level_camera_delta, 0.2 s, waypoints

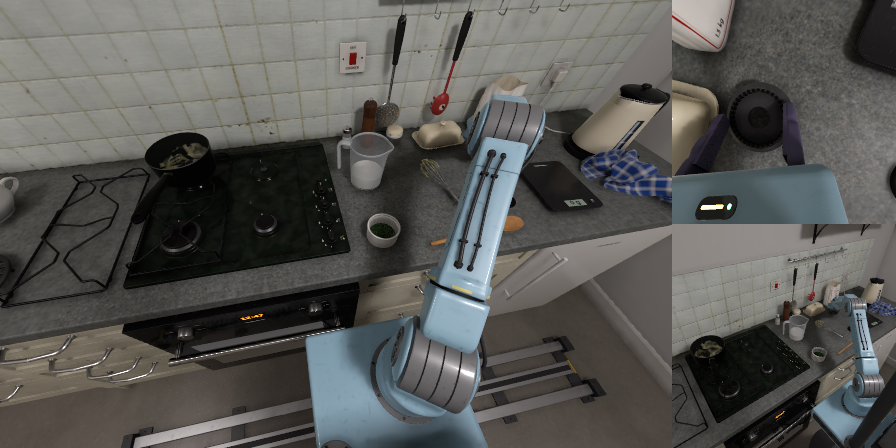R 526 544 744, 52 74 42, 63 0 -78, 65. Base. Camera 597, 0 79 61, 100 0 0

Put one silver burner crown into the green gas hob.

R476448498505497498490 B500500500
